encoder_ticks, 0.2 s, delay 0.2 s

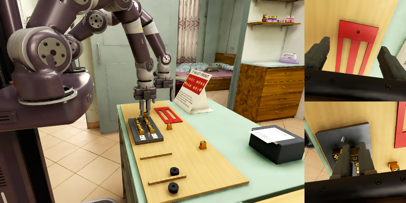R joints -40 33 34 87 -1 27 130, 364 65 65, -1 -1 -100, 100 0 -1, 17. L joints 1 49 8 94 -1 30 -90, 495 200 74, -1 1 -100, 100 1 -1, 94. Torso joints 691. Base. Camera 204 -662 375, 25 91 -32, 97 -26 0
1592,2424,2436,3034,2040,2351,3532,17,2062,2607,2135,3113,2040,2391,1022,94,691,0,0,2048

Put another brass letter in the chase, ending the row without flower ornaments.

1594,2425,2439,3037,2040,2345,3531,0,2062,2607,2135,3113,2040,2391,1022,94,691,0,0,2048
